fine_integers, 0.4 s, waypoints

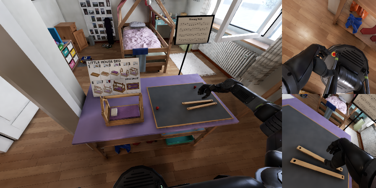R 540 -548 855, 1 13 -99, 100 0 1, 28, tips 13 26 124, 21 69 125, 4 68 125, -12 69 122, -28 71 109. L 69 258 510, -6 -76 -65, -42 -57 71, 60, tips 15 -9 124, 21 -84 126, 4 -84 125, -12 -85 122, -28 -87 109. Base. Head -8 46. Camera 74 -13 1438, 68 -10 -73, -14 -99 0
53979,-54825,85520,-21626,-21567,-1543,2798,1310,2551,12407,2147,6851,12542,371,6846,12529,-1204,6910,12185,-2779,7122,10929,6852,25764,51033,22187,-5290,1583,6015,1482,-917,12423,2102,-8448,12567,409,-8416,12538,-1241,-8486,12159,-2791,-8686,10902,0,0,0,-1390,8021

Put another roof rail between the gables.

54133,-55207,78224,-21722,-21450,-1225,2794,1300,2486,12410,2145,6856,12540,369,6840,12531,-1210,6962,12133,-2774,7070,10929,6824,25800,51022,22172,-5288,1585,6037,1481,-895,12422,2099,-8433,12561,408,-8401,12536,-1245,-8473,12157,-2792,-8690,10900,-7,-7,1,-1388,8015
